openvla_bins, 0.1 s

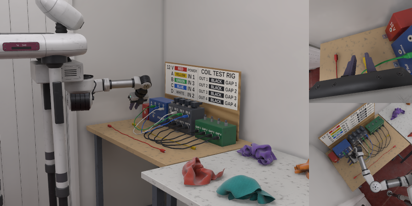R -128 26 2487, -34 65 68, 85 -10 52, 26. Base. Camera 617, 0 -98 -19

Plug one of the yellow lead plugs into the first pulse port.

129 140 131 128 129 128 60 128 128 128
